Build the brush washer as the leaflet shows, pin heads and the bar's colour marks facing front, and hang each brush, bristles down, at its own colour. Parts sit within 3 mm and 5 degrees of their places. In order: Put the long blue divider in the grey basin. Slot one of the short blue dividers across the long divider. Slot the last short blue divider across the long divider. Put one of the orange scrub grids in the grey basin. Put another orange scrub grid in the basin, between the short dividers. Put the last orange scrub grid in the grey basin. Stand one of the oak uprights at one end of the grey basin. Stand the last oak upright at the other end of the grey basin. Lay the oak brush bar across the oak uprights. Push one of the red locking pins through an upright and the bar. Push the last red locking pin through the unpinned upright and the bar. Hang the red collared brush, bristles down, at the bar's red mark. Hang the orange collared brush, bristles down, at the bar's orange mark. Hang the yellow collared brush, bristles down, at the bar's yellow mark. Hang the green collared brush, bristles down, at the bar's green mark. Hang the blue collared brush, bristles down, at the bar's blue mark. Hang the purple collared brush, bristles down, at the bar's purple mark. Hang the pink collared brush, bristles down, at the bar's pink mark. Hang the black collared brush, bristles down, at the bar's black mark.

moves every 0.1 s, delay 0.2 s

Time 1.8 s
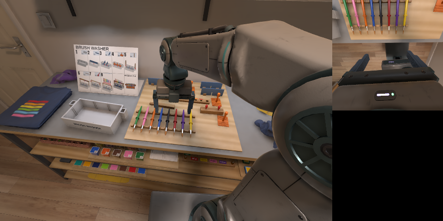C546 R505598348500600500600500495110e536518268

hold
R500498500
R500494500e500494500
R500487500e500487500
R500481500e500480500
R501475500e500478499
R500472500e500477499
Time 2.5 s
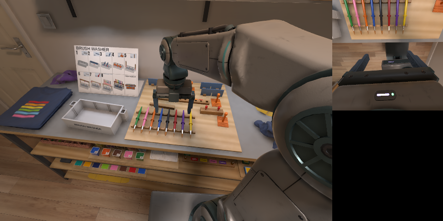C546 R505598348500600500600500495110e536518268

R500474500e500477499
R500477500e500477500
R500477500e500477500
R500478500e500477500
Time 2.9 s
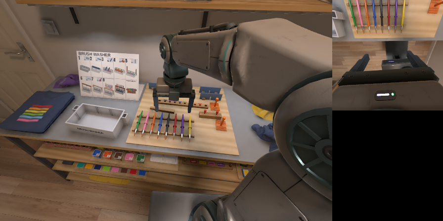C546 R505597348500600500600500495110e536517268

R500478500e500477500
R500478500e500477500
R500476500e500477500
R500476500e500477500
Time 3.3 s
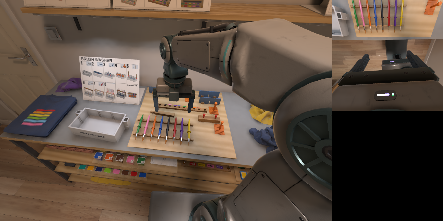C546 R505597348500600500600500495110e536518268

R500477500e500477500
R500478500e500477500
R500477500e500477500
R500477500e500477500
